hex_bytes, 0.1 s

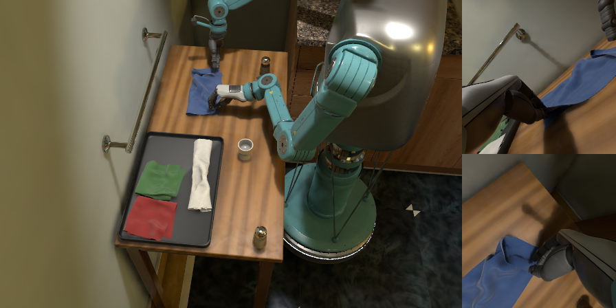R -64 1071 1215, -2 71 -71, 2 71 71, 9, tips 15 35 124, 21 59 125, 4 59 125. L -61 1079 1008, -53 85 1, 85 53 -1, 0, tips 13 -39 125, 18 -49 125, 5 -48 125. Base. Camera 1107, 0 81 59, 100 0 0

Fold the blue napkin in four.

800800800800800800DCF800800800800800800800800800800800800800800800FEA800800800800800800800800800800800800
